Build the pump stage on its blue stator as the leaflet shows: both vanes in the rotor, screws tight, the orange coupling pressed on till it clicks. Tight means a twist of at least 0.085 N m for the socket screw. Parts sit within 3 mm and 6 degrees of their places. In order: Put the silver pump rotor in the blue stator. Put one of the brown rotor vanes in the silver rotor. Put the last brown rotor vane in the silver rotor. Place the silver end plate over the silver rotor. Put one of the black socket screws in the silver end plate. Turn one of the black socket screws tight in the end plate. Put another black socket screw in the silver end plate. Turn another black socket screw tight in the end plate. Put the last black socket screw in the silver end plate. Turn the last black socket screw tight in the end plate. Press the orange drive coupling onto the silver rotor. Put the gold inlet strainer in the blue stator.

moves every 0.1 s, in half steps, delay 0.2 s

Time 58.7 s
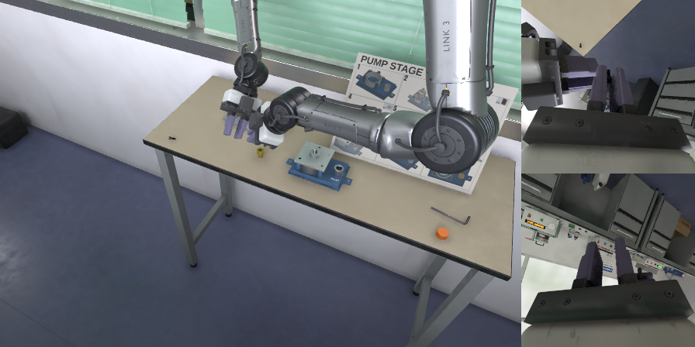C546 R480660433472566430589545507020e485581531 L496655426455581538496541409009e574593356

R466514497535498479500 L525520509506468477500e524508540
R460516495542496474500 L530524511506460472500e530510550
R455516496547496472500 L536528514507454469500
R461514499545496473500 L541532516506444464500
R467510499537496477500 L549536518505434460500
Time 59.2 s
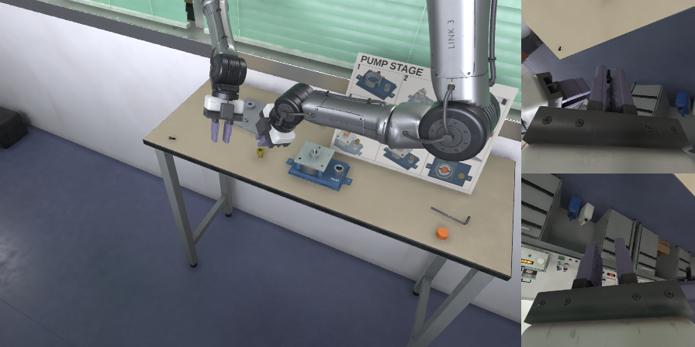C546 R471663432487587453595525520020e464586527 L502661429463587531530543415009e580594365

R481506501523496486500 L554538521503430459500e539502590
L553538519500428463500e534498588
R500502500502500499500 L553538519498426464500e531496592
L555538519495424467500e525492596
L553538519490424470500e521488597
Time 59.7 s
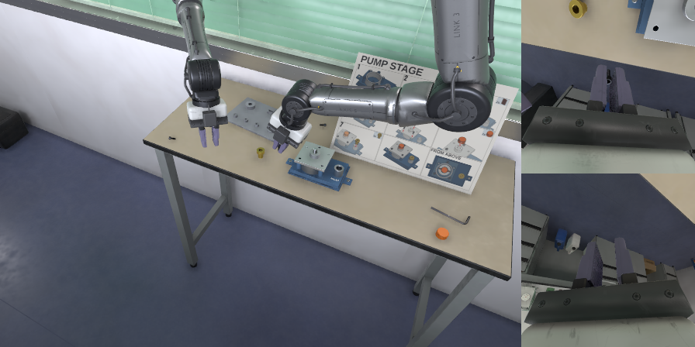C546 R466665432500596473596507526020e449590518 L515670433480597517583526451009e590596386

L551536518489426472500e514486593
L543528516489438478500e506488576
R500498500 L530520511490454485500e502490552
L515510504494476492500e500494529
L504504501e499498510
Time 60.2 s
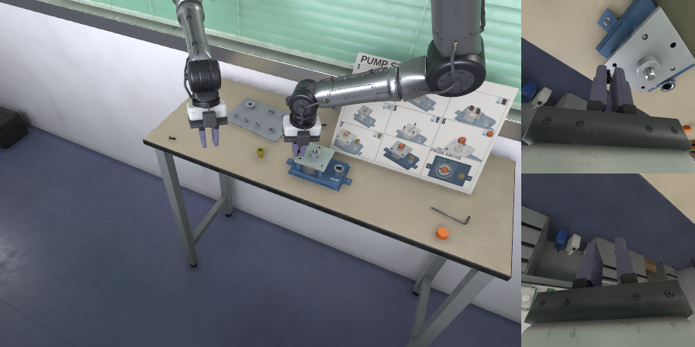C546 R466665432500596473596507526020e449590518 L527679438498600502600502509009e594593409

hold
hold
L499504502498500499500
L500506500
L500510500496500501500
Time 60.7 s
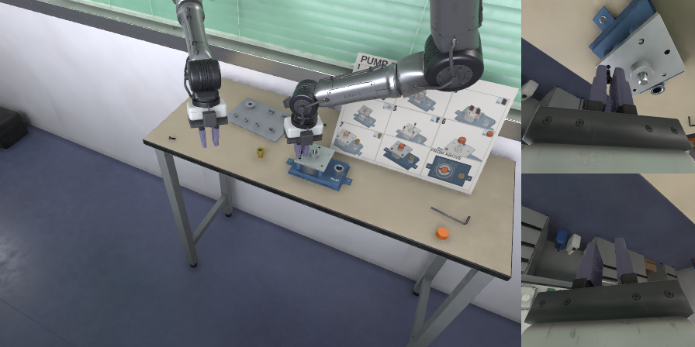C546 R466665432500596473596507526020e449590518 L528680438500600500599500515009e594592413

L500512500
L499510502
L500506500
L500504500
L500502500
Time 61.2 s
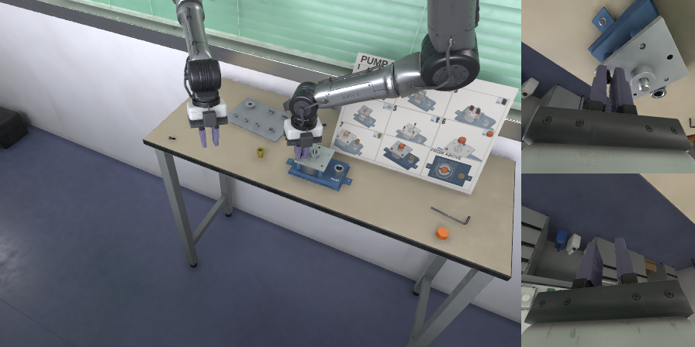C546 R466665432500596473596507526020e449590518 L528682438500600498599500515009e593592414

hold
hold
L500504500
L500508500
L500510500
L500510500
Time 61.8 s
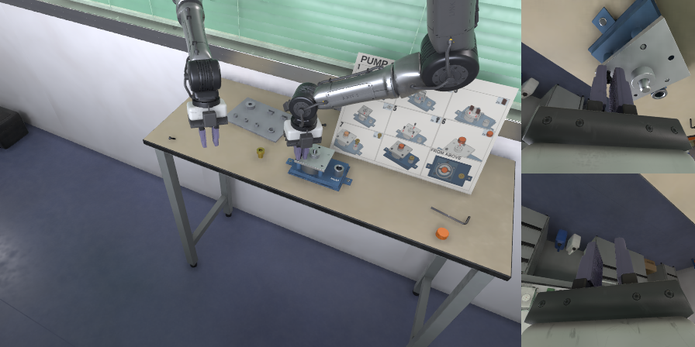C546 R466665432500596473596507526020e449590518 L528683438500600498599500515009e593593414

hold
hold
hold
L500502500502546499500
L500500500504592499500e486520432
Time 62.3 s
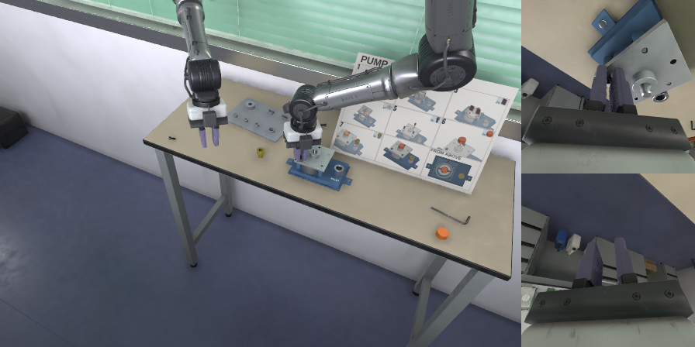C546 R466665432500596473596507526020e449590518 L528684438500600498599501515009e592593414

L500500500502616499500
L500500500500616500500e470520421
L500500500500618500500
L500500500500618500500
L500500500500618500500e454512435
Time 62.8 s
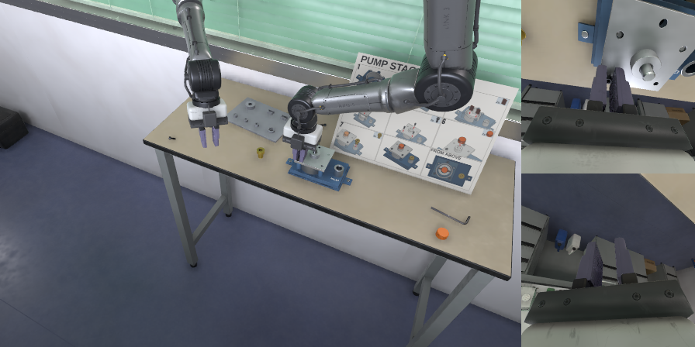C546 R466665432500596473596507526020e449590518 L528684438500600499585500447009e588597400

L500500500500616500500
L500500500500616500500
L499500502500616500500e442508447
L499500502500616500500
L499500502500616500500
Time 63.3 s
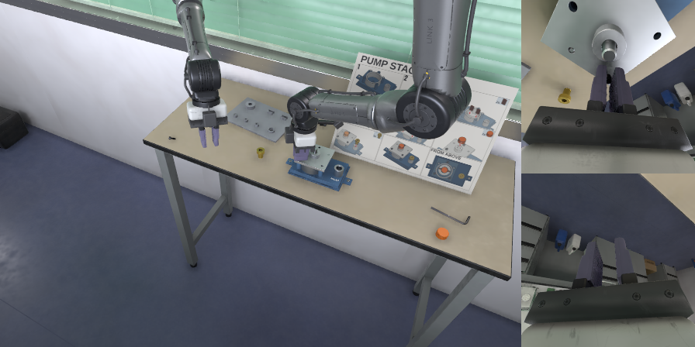C546 R466665432500596473596508526020e449590518 L528684438499600500498500400009e577600384

L499500502500616500500e428500459
L499500502498618499500
L499500502498616499500
L499500502500616500500
L501500502500616500500e449496484
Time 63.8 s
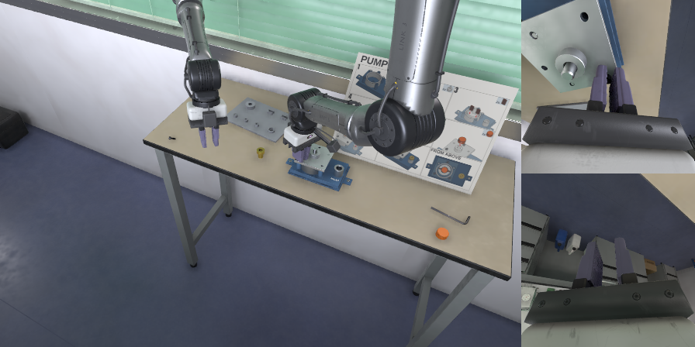C546 R466665432500596473596508526020e449590518 L528684438500600500413500451009e559600373

L501500502500616500500e483498495
L501500502500616500500e498500499
L501500502500608500500e496500501
L501500502501570498500
L502500501501528498500e500500500
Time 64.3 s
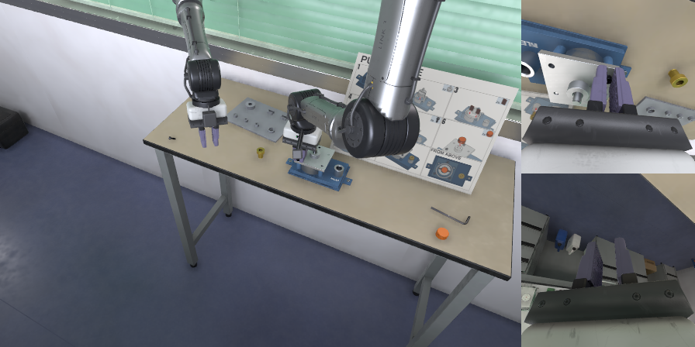C546 R466665432500596473596508526020e449590518 L528684438499600500413500549009e549600369

hold
L502500501500500500500
hold
L502500501500500500510
L502500501500500500508
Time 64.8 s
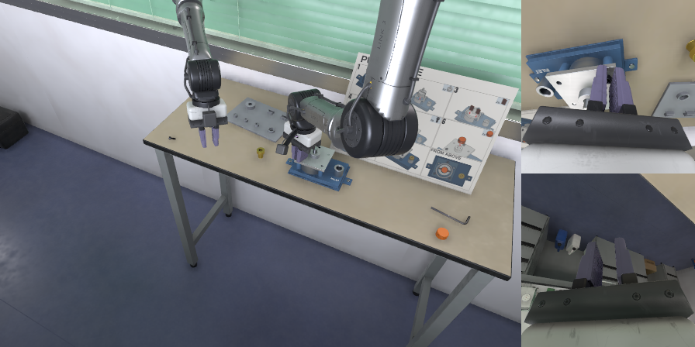C546 R466665432500596473596508526020e449590518 L528684438500600500433500574008e549600369

hold
hold
hold
L500500500
L500500500500492500500
L499500502500454500500
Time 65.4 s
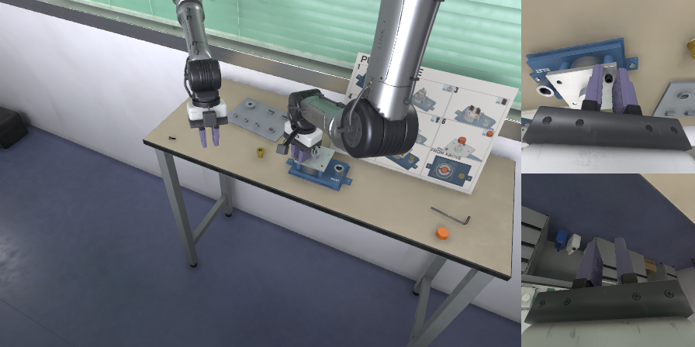C546 R466665432500596473596507526020e449590518 L528684438500600500433500574016e549600369

L499500502500412500500
L502500501500390500500
L501500498500386500500
L499500498500386500500e565500535
L498500499499386502500
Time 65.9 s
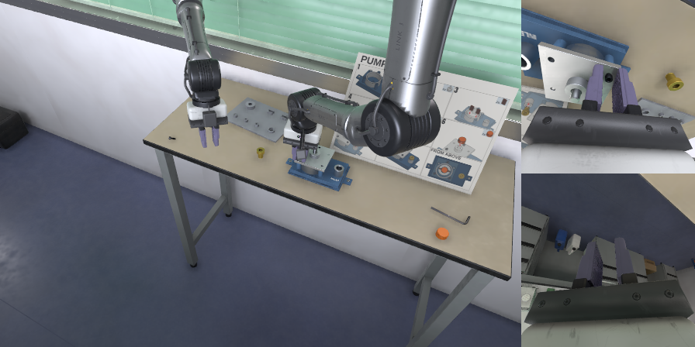C546 R466665432500596473596507526020e449590518 L529684438500600500403500522016e559600373

L500500500499386502500
L501500502500386500500
L502500501500386500500e553494550
L500500500500386500500
L500500500500386500500
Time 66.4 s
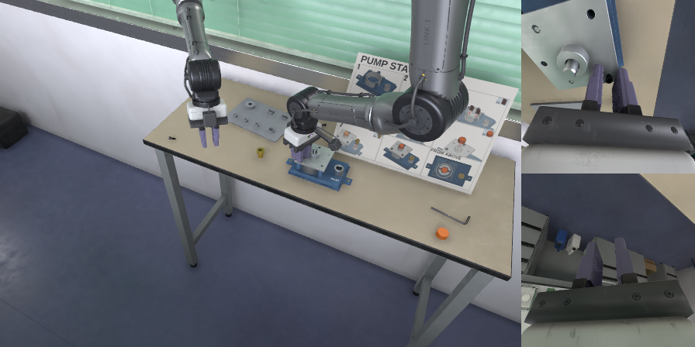C546 R466665432500596473596507526020e449590518 L528684438500600500430500429016e576600384

L499500502500386500500
L499500502499386502500e536486564
L500500500498386501500
L498500499500386500500
L499500502500386500500
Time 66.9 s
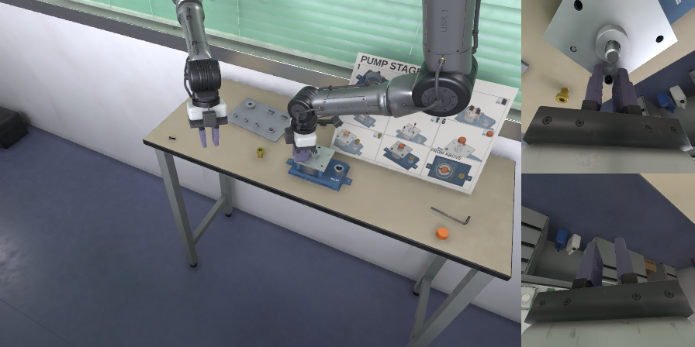C546 R466665432500596473596507526020e449590518 L528684438500600500523500403016e587597399

L500498500500386500500e518478571
L500498500500386500500
L499500498499386502500
L499500502500386500500e499472585
L501500502500386500500
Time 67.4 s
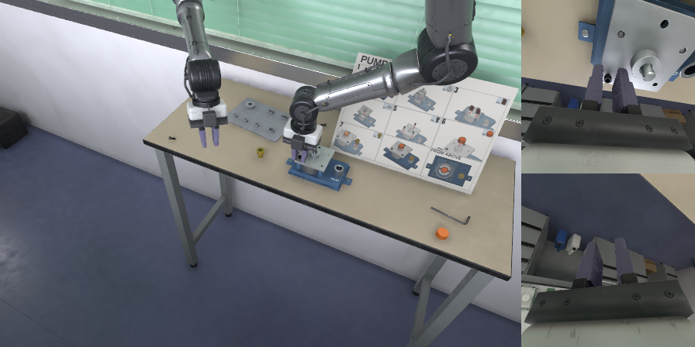C546 R466665432500596473596507526020e449590518 L528684438500600500595500469016e592592417

L498500499498386499500e483470583
L500500500498386499500
L500500500500394500500
L499498502500432500500
L500498500498474499500
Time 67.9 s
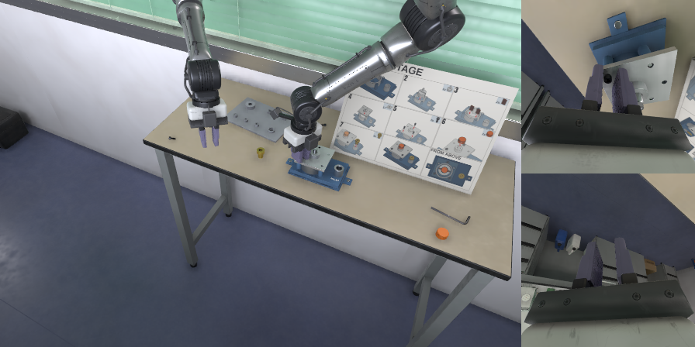C546 R466665432500596473596507526020e449590518 L528684438500600500577500564016e590584439

L499500498498496499500
hold
L498500501499500502484
hold
hold
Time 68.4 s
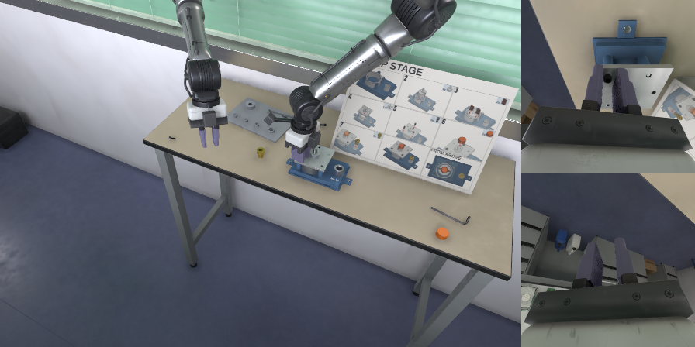C546 R466665432500596473596507526020e449590518 L528684438500600500562500579016e586581446

hold
hold
L502500501
L502500501501508498500e508506488
L500500500501548498500e520518458
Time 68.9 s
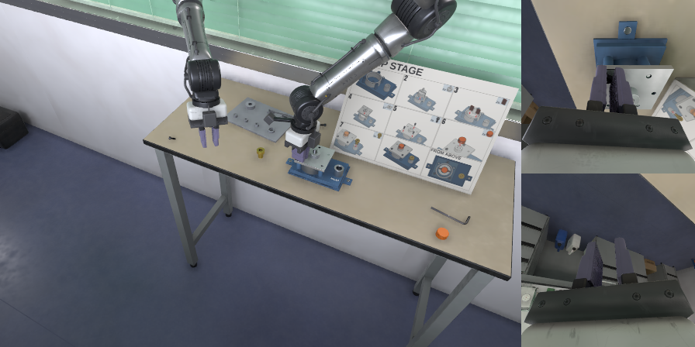C546 R466665432500596473596507526020e449590518 L528684438499600499562501579009e586581446

L500500500500594500500
L500500500500618500500
L500500500500622500500e521536408
L500500500500622500500
L500500500500624500500
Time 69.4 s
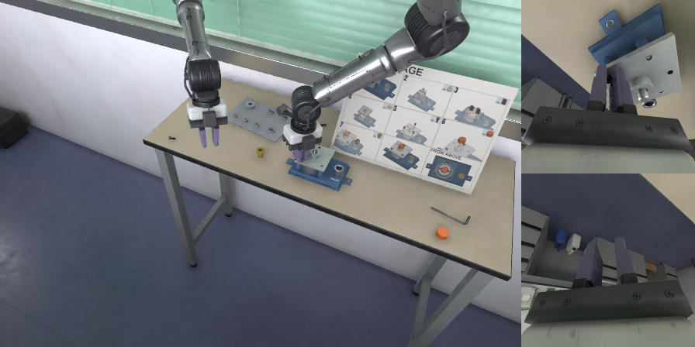C546 R466665432500596473596508526020e449590518 L528684438500600500597500525009e591586435

L500500500500624500500e494530409
L500500500500622500500
L500500500500622500500
L500500500498622499500e473522420
L500500500498622499500
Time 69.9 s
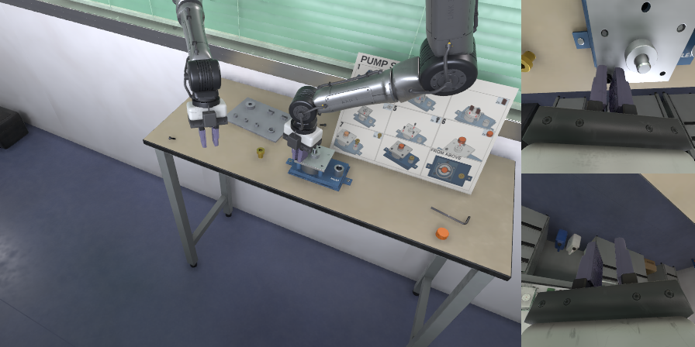C546 R466665432500596473596508526020e449590518 L528684438499600500567500426008e592594411

L500500500500622500500
L500500500500622500500
L500500500500622500500e450514434
L500500500500622500500
L500500500498624499500
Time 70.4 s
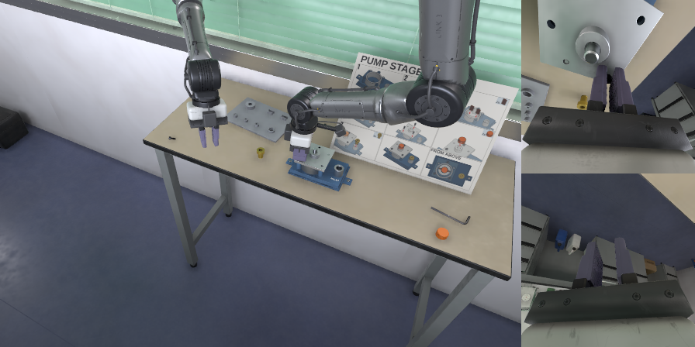C546 R466665432500596473596508526020e449590518 L528684438500600500466500406008e584598393

L499500502498624499500e436508447
L499500502500622500500
L499500502500622500500
L499500502500622500500
L499500502500622500500e419496463
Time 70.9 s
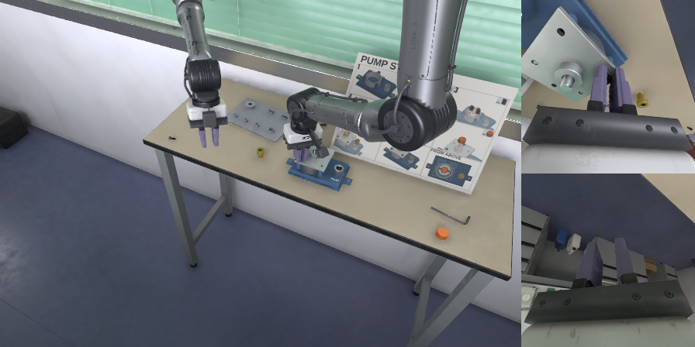C546 R466665432500596473596508526020e449590518 L528684438500600500401500487008e568601378

L499500502500622500500
L502500501500622500500e423492477
L502500501500622500500e455494490
L502500501500622500500e482498497
L502500501500616500500e498500499
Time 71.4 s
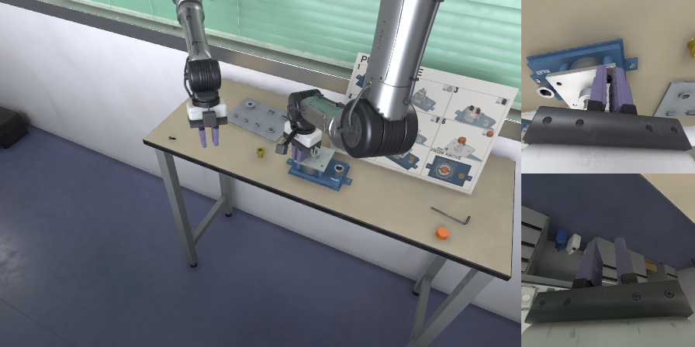C546 R466665432500596473596508526020e449590518 L528684438499600500442500582008e549600369

L502500501500574500500e504502501
L500500500500530500500
hold
hold
L500500500498498499510
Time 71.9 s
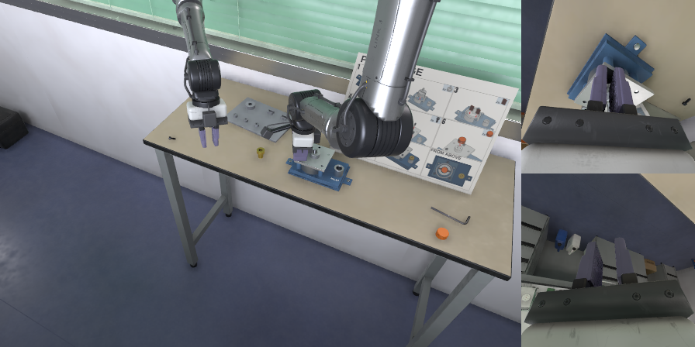C546 R466665432500596473596507526020e449590518 L528685438500600500505500600008e547599369

L502500501498500499508
L502500501500500500500
hold
L498500499500492500500
L498500499500454500500
L500500500500412500500
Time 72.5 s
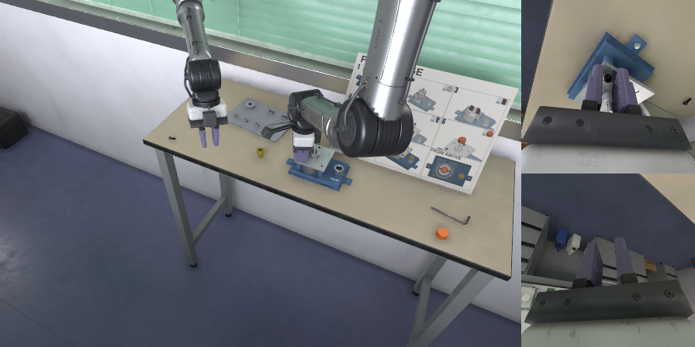C546 R466665432500596473596507526020e449590518 L529685438500600500505500600016e547599369

L502500501500388500500
L500500500500384500500
L500500500500384500500
L502500501500384500500
L500500500499384502500
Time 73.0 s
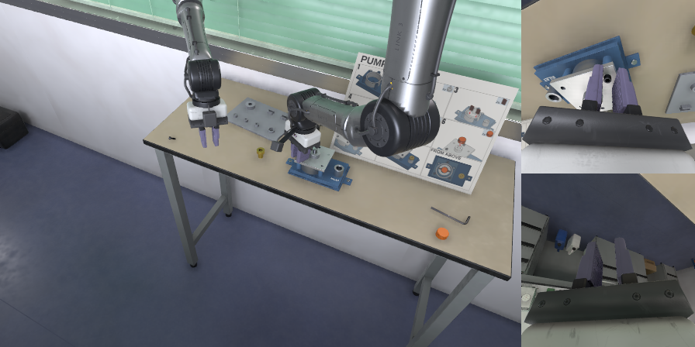C546 R466665432500596473596507526020e449590518 L528684438500600500438500578016e561601374

L498500499499386502500
L500500500500386500500
L502500501500384500500
L500500500500384500500e545490556
L500500500499384502500
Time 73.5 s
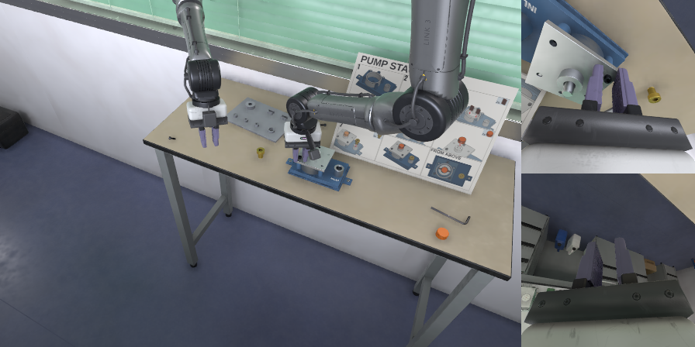C546 R466665432500596473596507526020e449590518 L528685438500600500401500488016e578600386

L498500499499384502500
L501500502500384500500
L499500502500384500500
L500498500500386500500e522482570
L500500500500386500500
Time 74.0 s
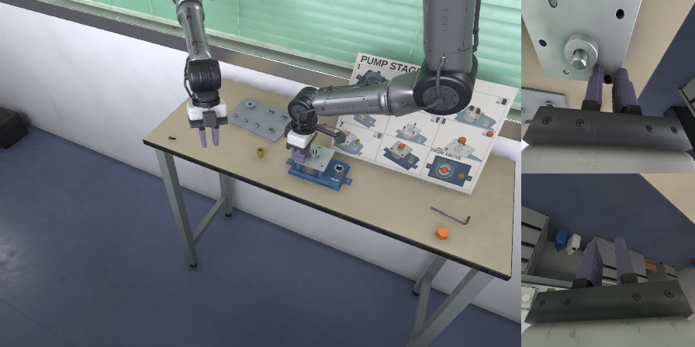C546 R466665432500596473596507526020e449590518 L528685438500600500460500408016e588596402

L498500499500384500500
L499500502500384500500
L500498500498384499500e500472581
L500498500498384499500
L500500500500386500500
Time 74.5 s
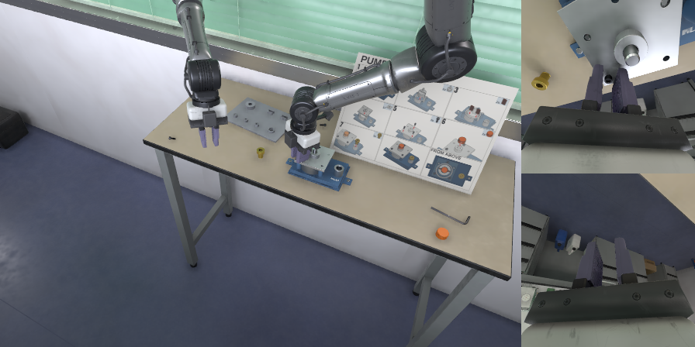C546 R466665432500596473596507526020e449590518 L528685438500600501557501418016e593591422

L499500502500386500500
L500500500500392500500
R500500500 L499500502500430500500e480480548
L500500500498472499500
hold
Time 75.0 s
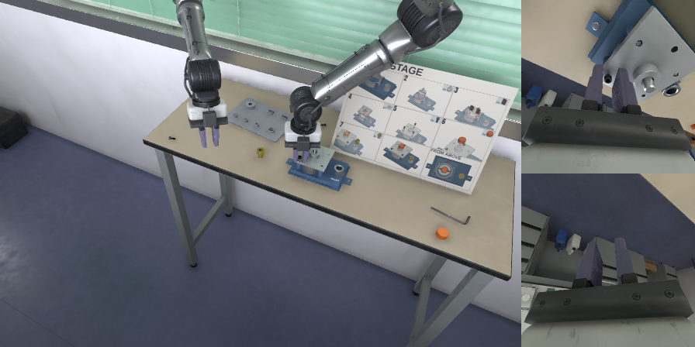C546 R466665432500596473596507526020e449590518 L528685438500600500600500505016e588582443

hold
hold
hold
L500500500500500500484
hold
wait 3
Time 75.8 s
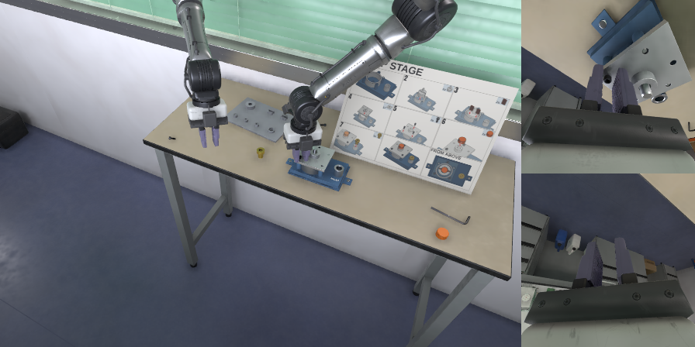C546 R466665432500596473596507526020e449590518 L528685438500600500598500518016e587582445

hold
hold
hold
L500500500500526500500
L500500500500572500500
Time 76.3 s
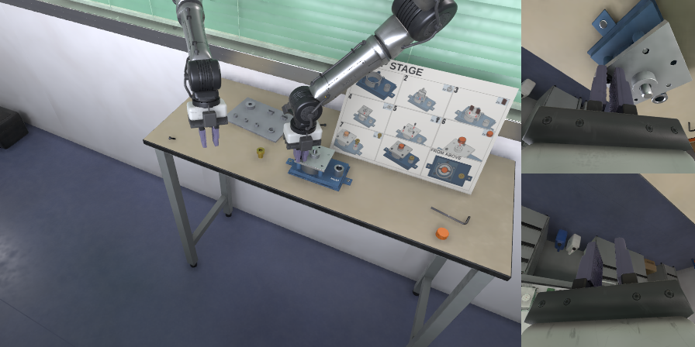C546 R466665432500596473596507526020e449590518 L528685438500600500598500518009e587582445

L500500500500606500500e531532419
L500500500500618500500
L500500500500620500500
L499500502500620500500
L499500502500620500500e500530411
